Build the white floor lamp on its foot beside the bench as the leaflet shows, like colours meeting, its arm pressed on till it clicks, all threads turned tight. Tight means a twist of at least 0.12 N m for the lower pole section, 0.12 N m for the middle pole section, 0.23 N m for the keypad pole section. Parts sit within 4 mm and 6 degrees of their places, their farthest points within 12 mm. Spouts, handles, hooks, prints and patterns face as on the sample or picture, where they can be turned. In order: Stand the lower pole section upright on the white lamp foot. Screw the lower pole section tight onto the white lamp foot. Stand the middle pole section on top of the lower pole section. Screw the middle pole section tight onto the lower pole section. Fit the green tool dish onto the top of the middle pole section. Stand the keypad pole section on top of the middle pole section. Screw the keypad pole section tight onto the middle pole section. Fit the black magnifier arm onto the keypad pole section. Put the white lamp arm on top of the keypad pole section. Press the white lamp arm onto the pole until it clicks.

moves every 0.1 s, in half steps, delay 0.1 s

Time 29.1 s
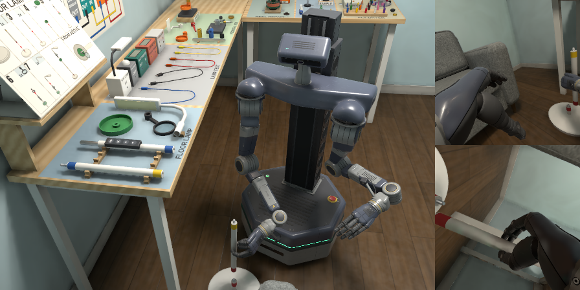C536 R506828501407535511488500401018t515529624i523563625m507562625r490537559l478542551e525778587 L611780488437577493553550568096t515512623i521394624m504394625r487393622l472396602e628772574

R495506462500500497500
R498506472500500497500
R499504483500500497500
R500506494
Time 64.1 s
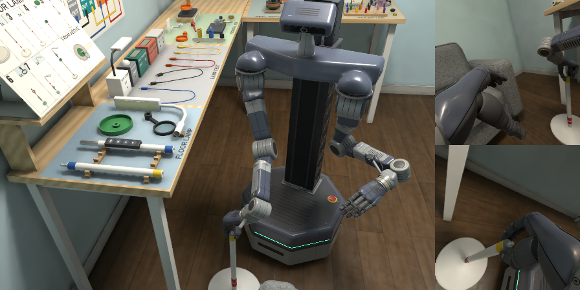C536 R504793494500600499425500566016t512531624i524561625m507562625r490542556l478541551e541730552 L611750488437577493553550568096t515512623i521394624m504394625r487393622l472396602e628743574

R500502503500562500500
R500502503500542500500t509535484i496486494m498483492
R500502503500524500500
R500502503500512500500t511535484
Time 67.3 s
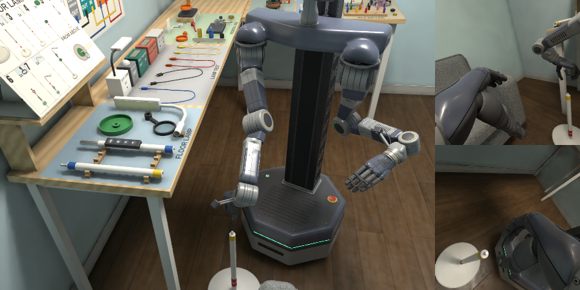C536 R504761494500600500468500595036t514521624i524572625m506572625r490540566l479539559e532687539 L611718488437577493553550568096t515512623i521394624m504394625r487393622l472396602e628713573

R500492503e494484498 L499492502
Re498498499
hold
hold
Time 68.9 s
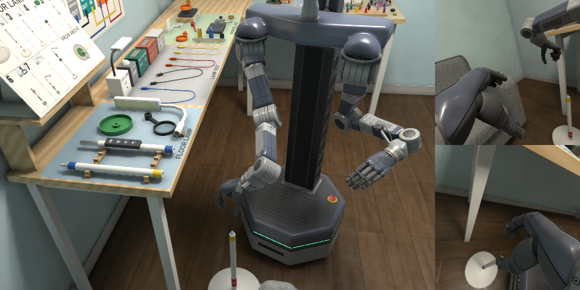C536 R501730472488598486420499560045t515517624i524577625m506577625r490540566l479539559e540684540 L611716488437577493553550568096t515512623i521394624m504394625r487393622l472396602e628709574

R469432471495464509500
R465434476495464509500
R460436479495464509500e494510508
R455436483496462507500
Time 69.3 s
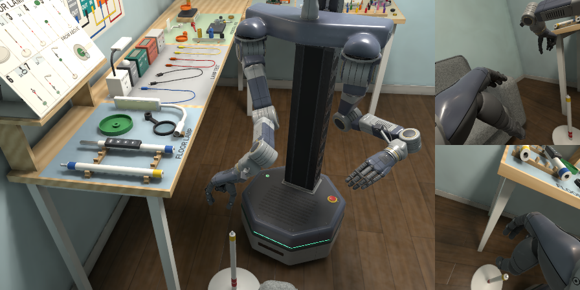C536 R494715465486597479407494536045t515517624i524577625m506577625r490540566l479539559e539686542 L611716488437577493553550568096t515512623i521394624m504394625r487393622l472396602e628709574

R452438488496462507500
R450438492496464507500
R445440493498464509500
R443442496496462507500
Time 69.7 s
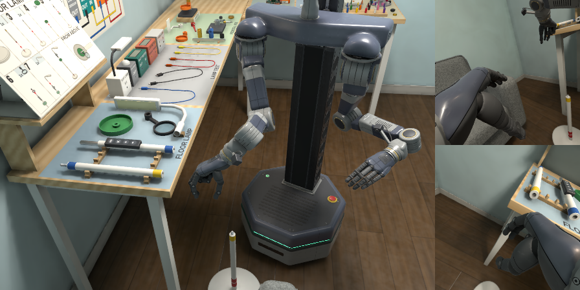C536 R483701462488596473401490508045t515517624i524577625m506577625r490540566l479539559e536688543 L611716488437577493553550568096t515512623i521394624m504394625r487393622l472396602e628708574

R441444502496462507500
R438446505496464507500
R437450507496464507500
R434452510496462507500
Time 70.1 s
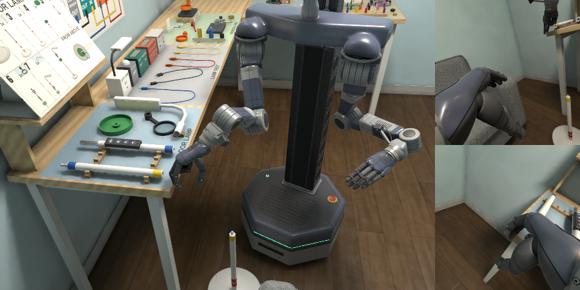C536 R470689462491594468403484480045t515517624i524577625m506577625r490540566l479539559e529689543 L611716488437577493553550568096t515512623i521394624m504394625r487393622l472396602e628708574

R433454511495462506500
R433456514496462505500
R431458517498462506500
R429460519496462507500
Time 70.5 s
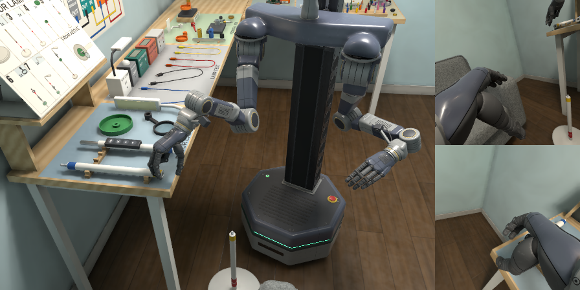C536 R455680464497593464414479454045t515517624i524577625m506577625r490540566l479539559e520687542 L611716488437577493553550568096t515512623i521394624m504394625r487393622l472396602e628708574

R428464520495462506500
R428466523496462505500
R428470523498464506500
R427474525495464506500
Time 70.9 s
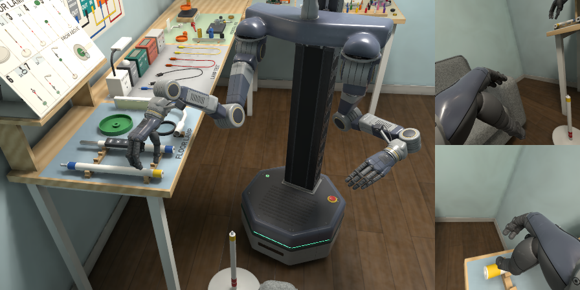C536 R439672468504592462432474432045t515517624i524577625m506577625r490540566l479539559e505680542 L611716488437577493553550568096t515512623i521394624m504394625r487393622l472396602e628708574

R427476528495462506500
R426480529496462505500
R426488529496462505500
R431502529495464506500
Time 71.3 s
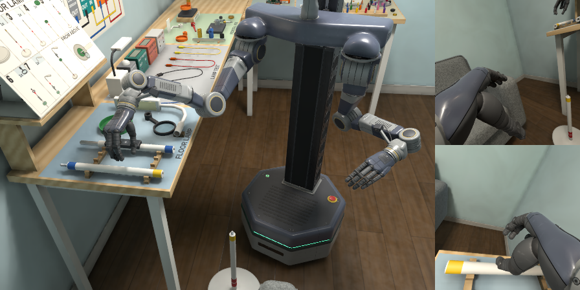C536 R422667474512591461455470416045t515517624i524577625m506577625r490540566l479539559e488669545 L611716488437577493553550568096t515512623i521394624m504394625r487393622l472396602e628708574

R441514526495466506500
R465520517496470505500
R485520508497474503500
R499514502499484502500
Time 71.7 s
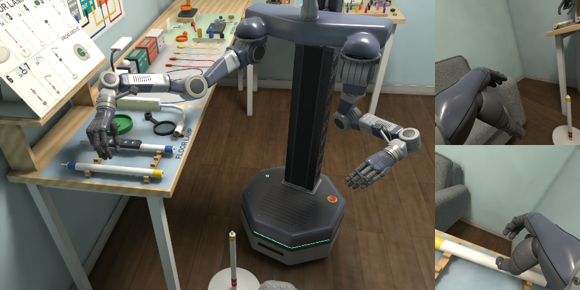C536 R412671479518591462479466408045t515517624i524577625m506577625r490540566l479539559e473655553 L611716488437577493553550568096t515512623i521394624m504394625r487393622l472396602e628708574

hold
hold
hold
R503500503
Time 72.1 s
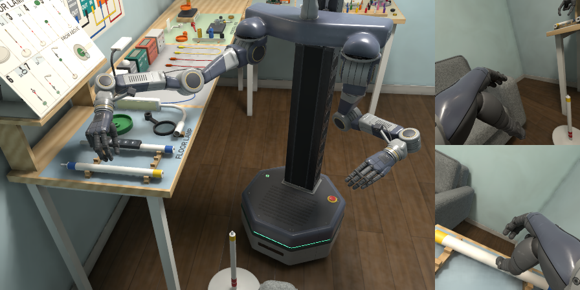C536 R412672479520591463483466408045t515517624i524577625m506577625r490540566l479539559e470650556 L611716488437577493553550568096t515512623i521394624m504394625r487393622l472396602e628708574

hold
R503506503t500506500i500495500m500495500
R503524503
R503542503i500495500m500495500
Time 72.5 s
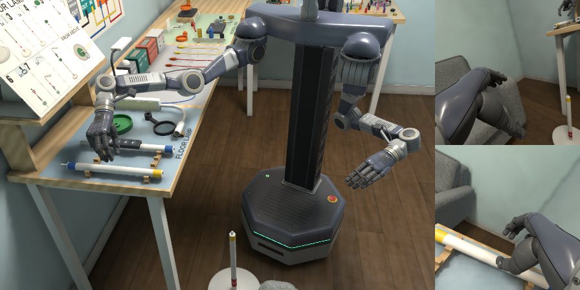C536 R412673479520591463483466408041t515519624i524575625m506575625r490540566l479539559e470651556 L611716488437577493553550568096t515512623i521394624m504394625r487393622l472396602e628708574

R504554501t500504500i500495500m500495500
R504552501t500503500i500495500m500495500
R503538503t500503500i500495500m500495500
R503524503t500503500i500495500m500495500
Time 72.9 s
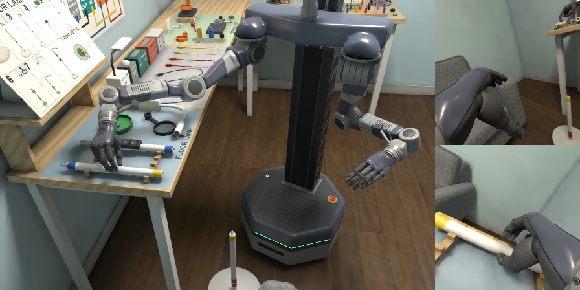C536 R412684479520591463483466408029t515524624i524568625m506568625r490540566l479539559e471657556 L611716488437577493553550568096t515512623i521394624m504394625r487393622l472396602e628708574

R502512501t500503500i500495500m500495500
R502504501t500504500i500495500m500495500
Rt500504500i500501500m500500499
R502502504t500501500m500501499
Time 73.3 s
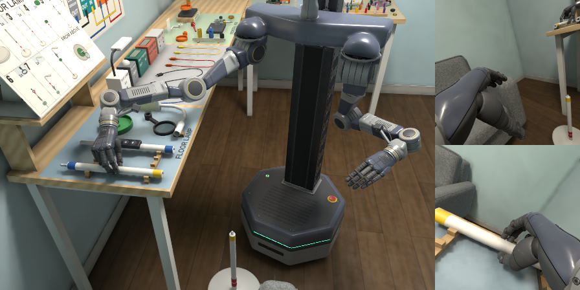C536 R412687479520591463483466408022t515527624i524565626m506565626r490540566l479539559e471658556 L611716488437577493553550568096t515512623i521394624m504394625r487393622l472396602e628708574

Rt501508498i499494499m500494498r500500499
Rt502518494i498487497m500488496r500500497l500500498
Rt502526490i497483495m499484494l501500497
Rm499485494r500500497
R503496503i498484495m499485494r500500497l501501497 L502496501
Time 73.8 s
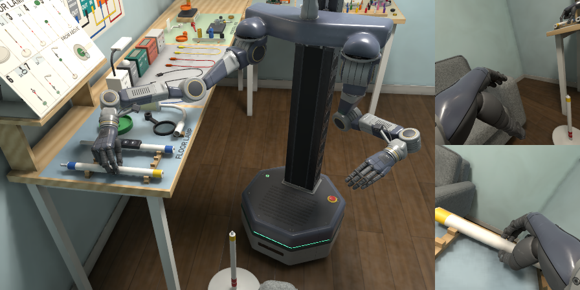C536 R412687479520591463483466408019t516530624i524564626m506564625r490540564l479539558e471659556 L611716488437577493553550568096t515512623i521394624m504394625r487393622l472396602e628708574

R500486503t503525491e504488495 L502486501e501488498
R500470503r500500497l500500498e503470497 L502472501e500472500
R503450503t503526490r500500497l500500498e500458500 L502458501e500462497
R503438503e498454499 L503448503e500460494
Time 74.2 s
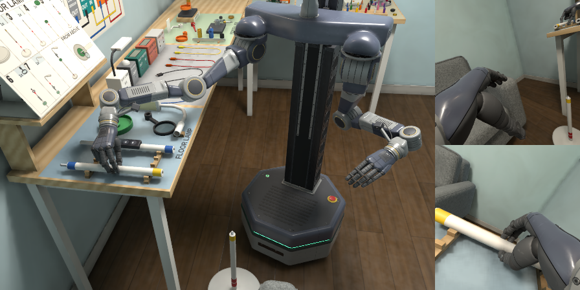C536 R412685479520591463483466408019t515529624i524563626m506563626r490540561l479540555e472656556 L611712488437577493553550568096t515512623i521394624m504394625r487393622l472396602e628706574

R502446501i497486495r500501497l500501498e498454499 L502454501e498462496
R502454501e500458500 L500462500e498462499
R502458501e500460500 L502460501e500462497
R502458501r500501499l500501499e500460500 L502462501e501462498
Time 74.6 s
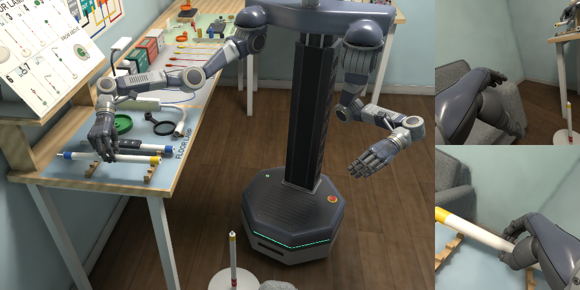C536 R412674479520591463483466408019t515529624i524563626m506563626r490541557l479540552e472646556 L611702488437577493553550568096t515512623i521394624m504394625r487393622l472396602e628697573

R503460503e500462500 L502466501e500462500
R503460503e500462500 L502464501e500462500
R504458501r499501499l500501499e500462500 L502462501e498462499
R503464500e500464500 L502468501e500460500
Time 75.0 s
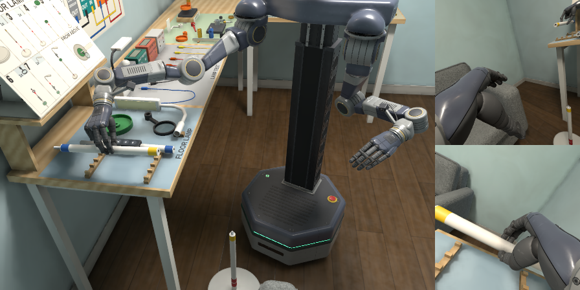C536 R412665479520591463483466408019t515529624i524563626m506563626r490542557l478541551e472638555 L611694488437577493553550568096t515512623i521394624m504394625r487393622l472396602e628688574

R502478501e502472501 L503482503e502466504
hold
hold
hold
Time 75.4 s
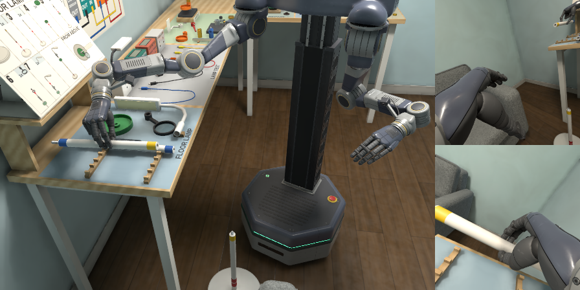C536 R412661479520591463483466408019t515529624i524563626m506563626r490542556l478542551e472632556 L611689488437577493553550568096t515512623i521394624m504394625r487393622l472396602e628682574

hold
R503494503
R512494505500498506500 L502498501
R528492508501496514500
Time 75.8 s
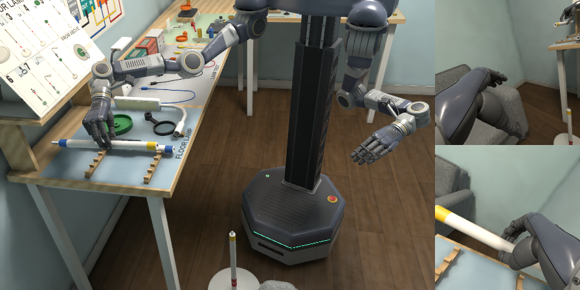C536 R412661479520591463483466408019t515529624i524563626m506563626r490542556l478542551e472632556 L611689488437577493553550568096t515512623i521394624m504394625r487393622l472396602e628682574

R549494513503492518500
R568494518503492521500
R579496522502492523500
R590502526502490525500
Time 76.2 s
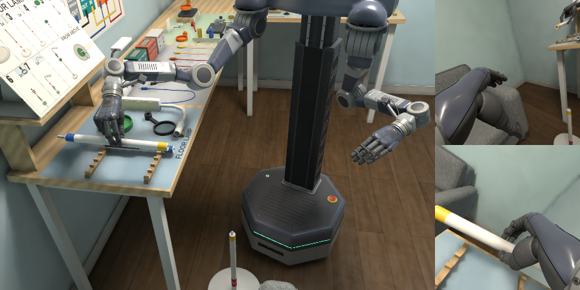C536 R421661482510593465491466406019t515529624i524563626m506563626r490542556l478542551e483646551 L611689488437577493553550568096t515512623i521394624m504394625r487393622l472396602e628682574

R599510528502488528500
R600518530501490530500
R599524528501490530500
R596532529501492530500
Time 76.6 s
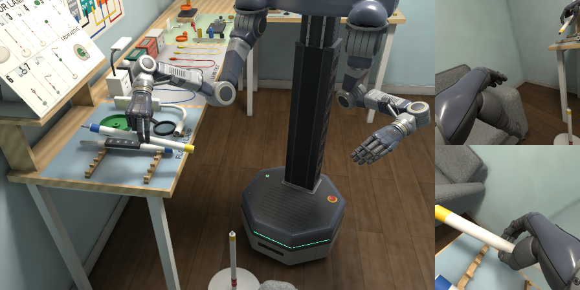C536 R441663487492594466505467406019t515529624i524563626m506563626r490542556l478542551e500664553 L611689488437577493553550568096t515512623i521394624m504394625r487393622l472396602e628682574

R595538527501494530500
R592546528500494531500t501527489r500501500
R587550527500494531500
R583556526500496531500
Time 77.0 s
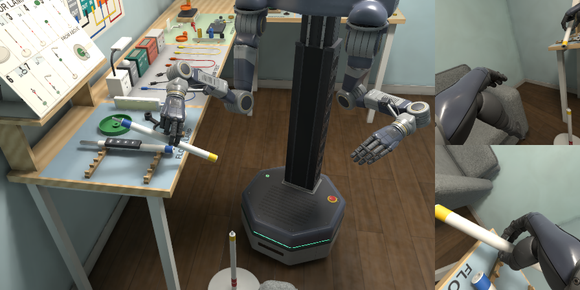C536 R461672493472590466517470406019t516529624i524563626m506563625r490542556l478542551e518680567 L611689488437577493553550568096t515512623i521394624m504394625r487393622l472396602e628682574

R577562526500498531500
R573568525500500531500
R570572522500500531500
R566576521500500531500
